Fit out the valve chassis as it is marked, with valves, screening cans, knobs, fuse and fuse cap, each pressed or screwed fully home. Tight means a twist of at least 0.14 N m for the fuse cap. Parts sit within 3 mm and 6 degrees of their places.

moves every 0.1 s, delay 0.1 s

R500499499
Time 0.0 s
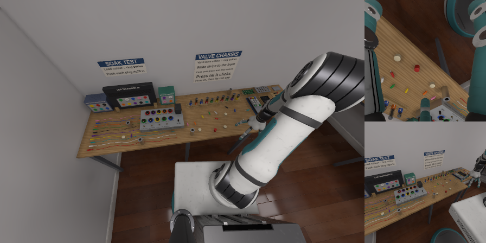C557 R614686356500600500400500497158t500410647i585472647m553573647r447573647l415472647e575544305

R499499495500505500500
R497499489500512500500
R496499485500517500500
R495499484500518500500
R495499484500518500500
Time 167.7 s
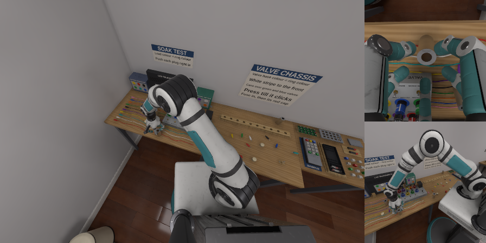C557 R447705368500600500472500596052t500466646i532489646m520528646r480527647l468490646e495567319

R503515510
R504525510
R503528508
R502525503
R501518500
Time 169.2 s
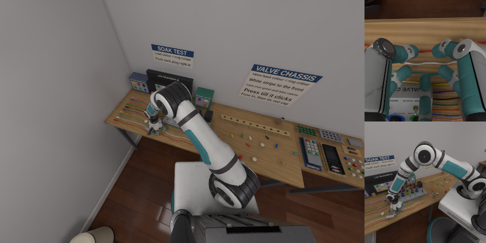C557 R448720373500600500472500596039t500473646i527491646m516523647r484522647l473491646e492578325

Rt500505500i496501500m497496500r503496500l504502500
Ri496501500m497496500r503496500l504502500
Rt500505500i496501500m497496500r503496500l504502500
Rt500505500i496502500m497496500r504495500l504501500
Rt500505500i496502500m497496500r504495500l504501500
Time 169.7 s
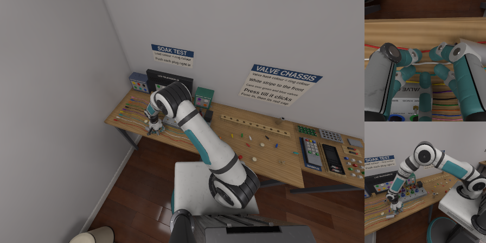C557 R448720373500600500472500596025t500480646i521493646m512517647r488516647l479493646e492578325

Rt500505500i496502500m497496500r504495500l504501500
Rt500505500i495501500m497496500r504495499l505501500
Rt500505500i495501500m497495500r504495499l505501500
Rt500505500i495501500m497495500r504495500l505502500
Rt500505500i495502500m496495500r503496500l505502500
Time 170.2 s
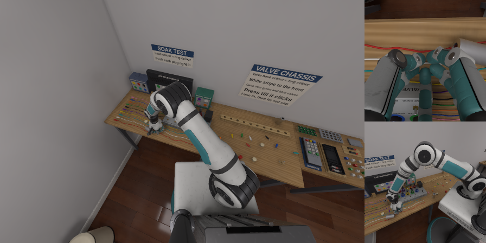C557 R448720373500600500472500596010t500487647i515495647m508511647r493509647l485495647e492578325

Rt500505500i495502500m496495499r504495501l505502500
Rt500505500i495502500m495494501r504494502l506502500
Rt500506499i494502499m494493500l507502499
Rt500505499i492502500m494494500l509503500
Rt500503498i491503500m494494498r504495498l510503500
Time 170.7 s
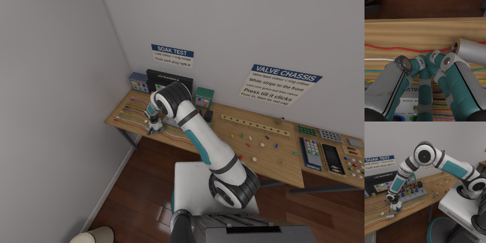C557 R448720373500600500472500596003t500492648i512496649m507508651r494507651l488496649e492578325

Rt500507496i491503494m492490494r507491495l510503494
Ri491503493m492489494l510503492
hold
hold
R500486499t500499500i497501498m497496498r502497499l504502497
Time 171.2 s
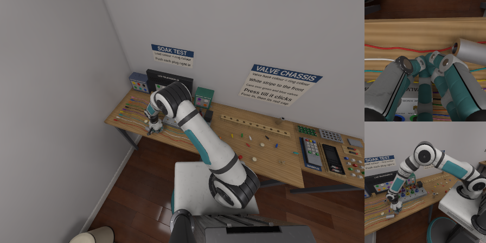C557 R448720373500600500472500596000t500493647i511497649m506507651r495506651l488496649e492578325

R498472498t500474505i522493503m513517504r487518505l479494503
R491459496t500445503i549484501m530540501r470541502l451485500
R484453494t500440498i556482497m537550494r463551495l444482497
R475452492i542486495m529540492l458486495
R469457491t500481495m516523492
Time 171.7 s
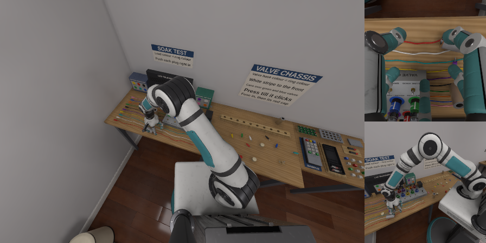C557 R443702371500600501472499596098t500438650i556482650m534544652r467543653l444482650e494569320

R466465490
R467472491r498504498
R472479491m500501500
R476484492
R482488494i499500500
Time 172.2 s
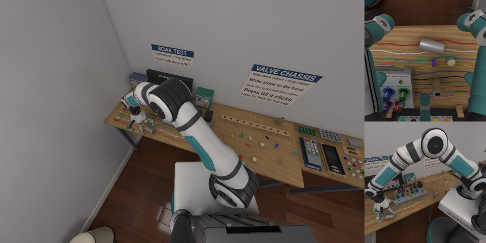C557 R426687366501600501472500596130t500427647i570477646m544559647r457559646l430477647e491566313

R487492496l501500500
R494495498
hold
hold
hold
hold
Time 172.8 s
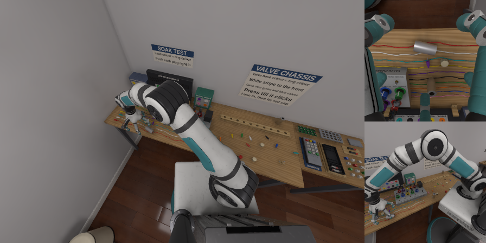C557 R421684365500600500472500596130t500427647i569477646m543559647r457559646l431477647e489567312

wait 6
R504504503501495500500t500503500i496501500m498498500r503497500l503501500
R506511508502489499500t500506500i493502500m496495500r505494500l506502500
R509519510503485498500t500510500i490503500m494493500r506492500l509503500
R511525511503484498500t500510500i489504500m493491500r507491500l511504500
R512527510503484498500i495502500m494492500r503495500l510503500
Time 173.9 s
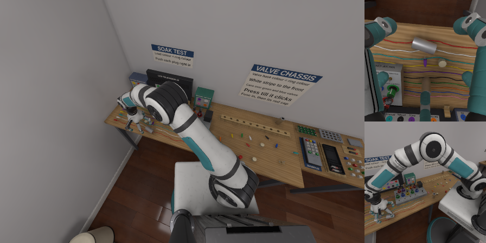C557 R423689368502600503459498591119t500433647i563479646m540555647r461554646l436479647e488569313

R511529510503484497500t500505500i495502500m497496500r503495500l505502500
R510530509503483497500t500501500i499500500m500499500r501499500l501500500
R510531508502483497500t500498500i491503500m496494500r505493500l507502500
R511532508502483497500t500496500i499500500m499499500r501499500l501500500
R511534508502484497500t500501500i499500500m499499500r501499500l501500500
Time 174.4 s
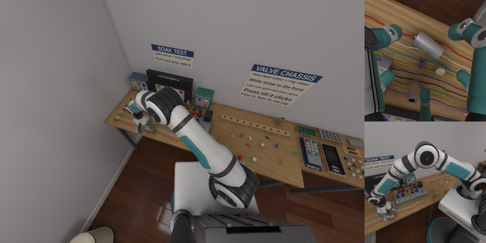C557 R428705374505600508433497574103t500440647i556482646m535547647r466547646l445482647e486578318

R509536507501486497500t500501500i501500500m500500499r500501500l499500500
R507536506501488497500t500508500i491503499m494492499r506492499l509503499
R505534502501493499500t500501500i501500500m500501500r499500500l499500500
R503529500t500501500i500500501m500500501r500500501l500501500
R501522499500500500500t500500499i505499501m503504501r497504501l495499501
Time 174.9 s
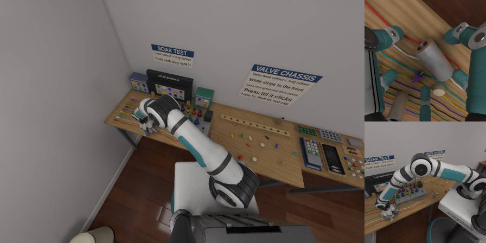C557 R432725378508599512417500556092t500443647i550484646m531542646r469542646l450484646e483591322

R501516499500500500500t500501500m502502500l497499500
R501508498l498499500
R501502499
hold
Rt500502500i498500500m499499500r501499500l502500500
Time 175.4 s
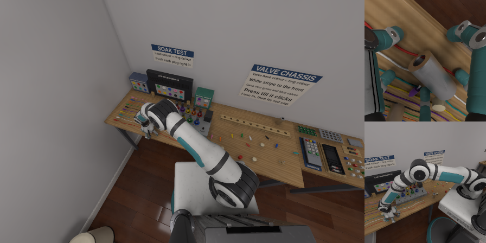C557 R432733378508599512417500556098t500443647i554483647m534546647r467546647l446483647e482597324

Rt500505500i495501500m497496500r503496500l505501500
hold
Rt500505500i495501500m497496500r503496500l505502500
Rt500505500i495502500m497496500r503496500l505502500
Rt500505500i495502500m497496500r503496500l505502500
Rt500505500i495502500m497496500r503496500l505502500
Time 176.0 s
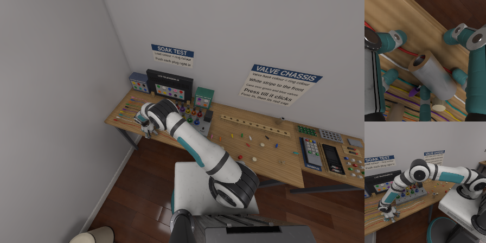C557 R432733378508599512417500556087t500449647i549484647m531542647r470541647l451484647e482598324

Rt500505500i495502500m497496500r503495500l505502500
Rt500505500i494502500m497496500r503495500l505502500
Rt500505500i494502500m497496500r504495500l505502500
Rt500505500i494502500m497496500r504495500l505501500
Rt500505500i494502500m499500500r501500500l505501500
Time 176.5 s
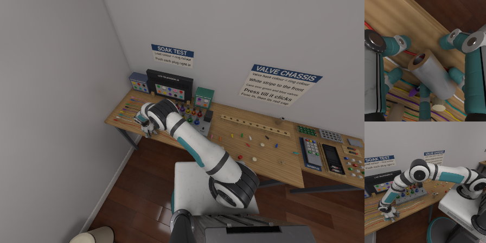C557 R432733378508599512417500556072t500457647i541487647m527536647r474535647l458487647e482597324

Rt500505500i494502500l505501500
Rt500505500i494502500l505502500
Rt500505500i494502500l505502500
Rt500505500i494502500l505502500
Rt500505500i494502500l505502500
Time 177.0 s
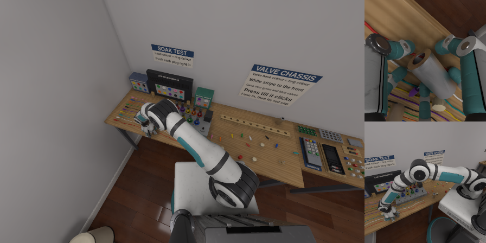C557 R432733378508599512417500556067t500465647i533490647m527536647r474535647l465489647e482597324

Rt500505500i494502500l505502500
Rt500505500i494502500l505502500
Rt500505500i494502500l506502500
Rt500505500i496501499r501500499l506501500
Rt500505500i499500499l501500500
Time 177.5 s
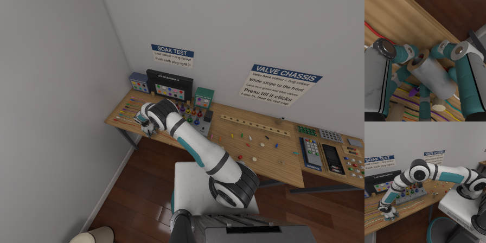C557 R432733378508599512417500556062t500472647i525492648m527536647r473535647l472491647e482597324

Rt500505500l501500499
Rt500505500
Rt500505500r501500500l501500499
Rt500505500
Rt500505500
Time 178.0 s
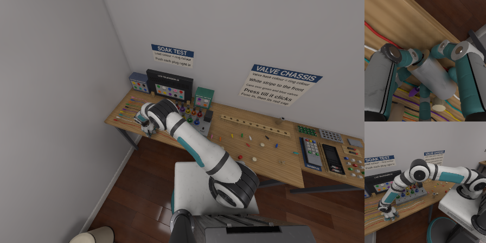C557 R432733378508599512417500556057t500480647i526492647m527536647r473536647l473491647e482598324

Rt500505500
Rt500505500
Rt500503498i494502498m497496499r503497499l505501498
Rt500507495i486504494m491488496r509489497l513504495
Rt500512492i479506489m486482493r514482493l520506490
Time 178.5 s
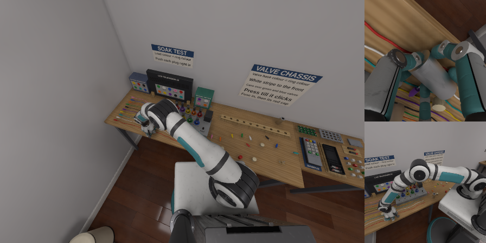C557 R432733378508599512417500556053t500486647i525492647m527536647r473536647l473492647e482597324

Rt500513492i478506488m486483493r515482492l522506489
Ri478504488m487489494r514487493l522503489
Rt500510494i478501489m488494496r514491495l522501489
Ri478500489m487495496r515492495l522500489
Rl522499489
Ri478499489m486496496l522498490
hold
Ri478498489r516493495l522498490
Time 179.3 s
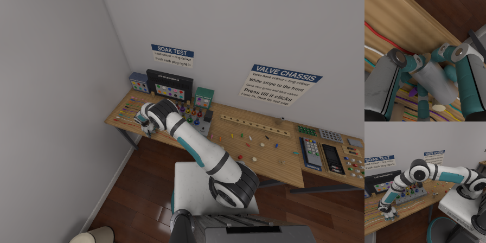C557 R432733378508599512417500556040t500489644i523496646m523526645r475528645l475495646e482598324

hold
R501497499i478496490m485497496r517494495l522497490
R501488499t500509495l523496490
R502479499500499499500i477496489m484497496r518494495l523496489
R507479498501494496500
R513485496502488491500i477495489m484498496r518495495l523495489
R516491495503486489500
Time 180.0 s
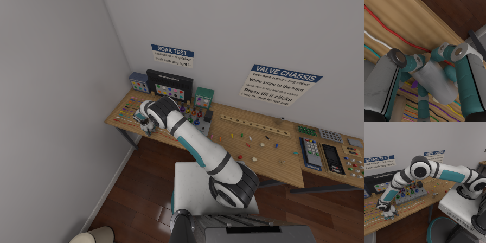C557 R433727378510599513415502553040t500489645i523495646m523526645r475528645l475494646e482592323

R516494496503486488500t500510494m483499496r519496495l524495489
R516496497503486488500i476494489
R516497498503486488500
R515497499503486488500m482500496r520496494l524494488
R514496500503486487500
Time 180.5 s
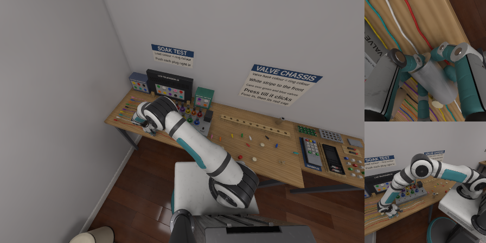C557 R442724377526594523406518530040t500488645i523494646m523527645r475528645l475493646e481590319

R513496501503486487500
R512496502503486488500i476495488r521497494l524494488
R511495503503486488500
R510495503504486488500
R508494503504486488500
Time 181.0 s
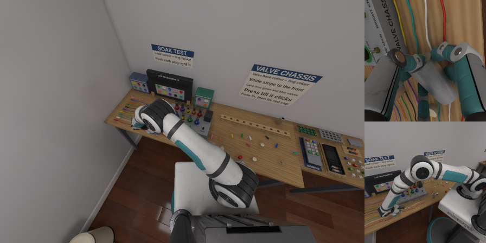C557 R449722379539585536408539506040t500488645i523493646m523527645r475528645l475493646e478591317

R507494504504487488500
R506493505505487488500
R504494505505486488500t499509495m481499495
R502493505505486488500
R500493505505487488500
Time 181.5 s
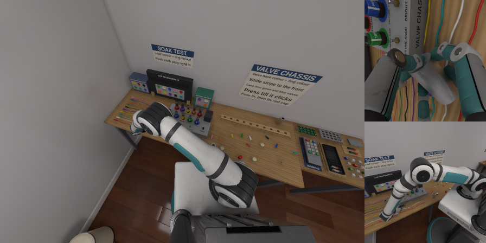C557 R452719382545572553420559488040t500488645i523493646m523527645r475528645l475493646e476592314

R499493505505487488500
R497493506505486488500
R495492505505486489500
R494493504506487489500
R492493504506486489500
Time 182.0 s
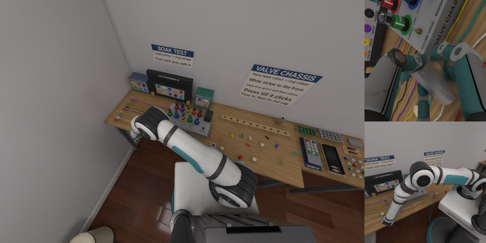C557 R450715386543557570439576476040t500488645i523493646m523527645r475528645l475493646e473595312

R490493504506486489500
R488493503507486489500
R487494502507486489500
R485495501507486489500
R483495499507486490500
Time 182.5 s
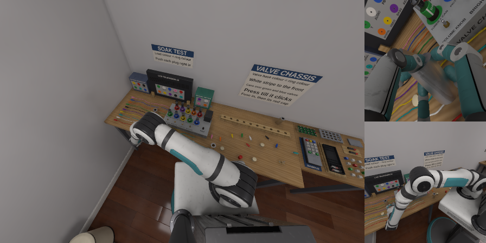C557 R444711389533539586463589473040t500488645i523493646m523527645r475528645l475493646e471600309

R482496498508486491500
R481496497508486491500
R479498495508486491500
R477500494508485491500
R477504493508486491500
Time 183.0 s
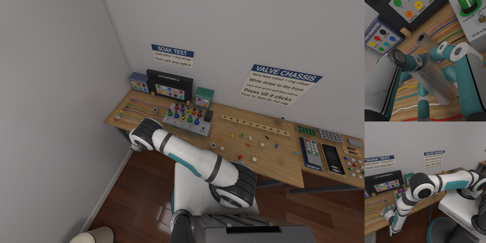C557 R432710388515522596486597480040t500488645i523493646m523527645r475528645l475493646e468606306

R479508492508487493500
R486512493505491495500
R494513496502496498500
R500508499
hold
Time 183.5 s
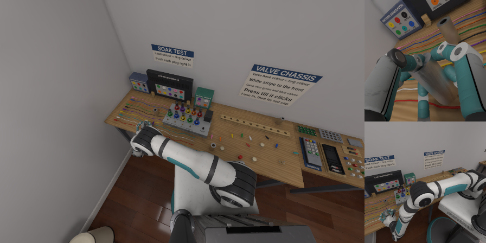C557 R423714385498511599501599489040t500488645i523493646m523527645r475528645l475493646e466616304

Rt499508495m482499495
hold
R501500499
R501507501503500500500
R502515503506500501500t499509495i476496487
R502517502t499509495
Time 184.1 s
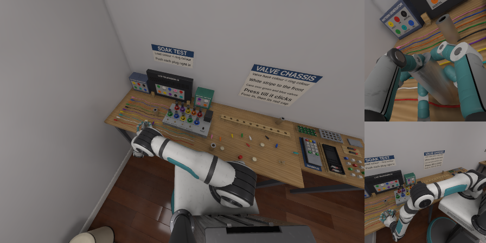C557 R423717386498509600500600491040t500488645i523493646m523527645r475528645l475493646e466620304

R501513500t499509495
R501506499t499508495
Rt499508495
Rt499508495
Rt499508496m482500496
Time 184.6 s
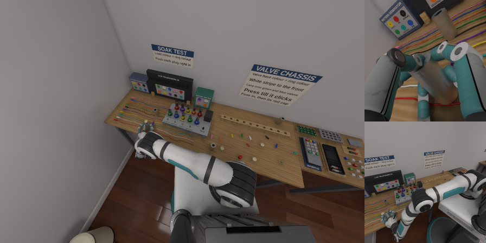C557 R423723387498506600499600494040t500488645i523493646m523527645r475528645l475493646e467628304

Rt499508496
R501499499t499508496
Rt499506497i482501491m489497497r514495496l518500492
Rt500502499i493499498m496500499r505499499l507499498
Rt500499500i500499500m500501500r500501500l500499500
Ri500499500m500501500r500501500l499499500
Rt500499500i500499500m500501500r500501500
Rt500499500i500499500m500502500r500502500l500499500
Rt500497500i502498500m501504500r499504500l498498500
Rt500490501i507497500m503509501r497509501l493497500
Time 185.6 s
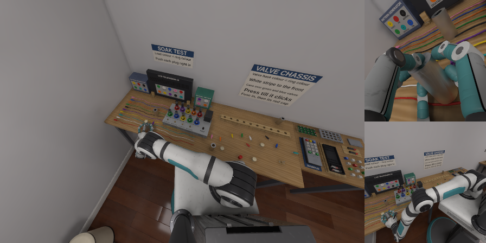C557 R423723387498506600499600494044t500487645i525493647m525527645r473528645l473493646e467628304

Rt500483501i511496499m505514501r495514501l489495500
Rt500482501i508497500m504510501r497510501l492497500
Rt500487501i504498501m502505501r499505501l497498501
Ri501499500m499500500r501500500l501500500
Rm498499500r502498500l502501500
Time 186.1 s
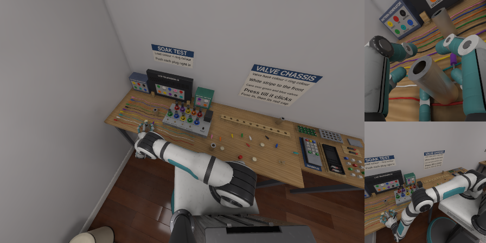C557 R423723387498506600499600494073t500467646i535489646m530540646r469541646l463488646e467628304

Rt500499500m498498500r502498500
Rt500499500m498498500r502498500
Rm498497500r502498500l501500500
Rr502497500
Rm498497500r502497500
Rr502497500
Rm498497500r502498500
Rr502498500
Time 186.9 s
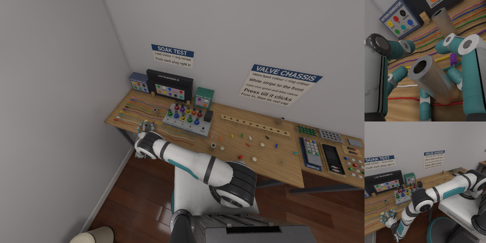C557 R423723387498506600499600494067t500464647i535489646m526535646r474536646l466489646e467628304

Rm498498500
hold
Rm499498500r501499500
Rt500496500i503499500m501502500r499502500l497499500
Rt500493500i506498501m504506501r496506500l493498500
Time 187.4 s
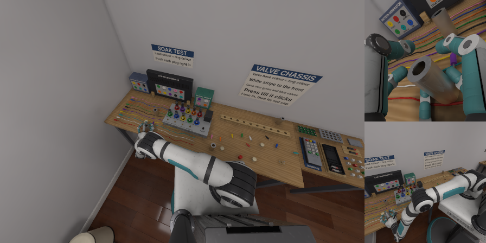C557 R423723387498506600499600494064t500464647i535489646m524533646r475534646l466489646e467628304

Rt500490500i509497500m506509500r494509500l490497500
Rt500489500i511496500m507509500r493509500l489496500
Rt500491500i509497500l491497500
Rt500495500m502503500r498503500
hold
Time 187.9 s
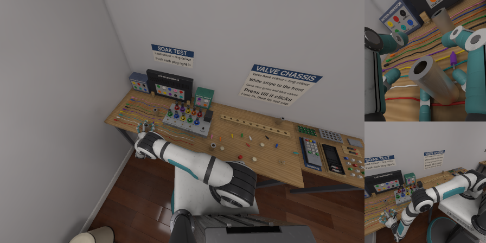C557 R423723387498506600499600494089t500450647i547485646m531543646r468544647l453485647e467628304

Rm499499500
Rm498498500
R500499499r500501500
Rm499499500
R500499499
hold
Rr500502500
hold
R501497499
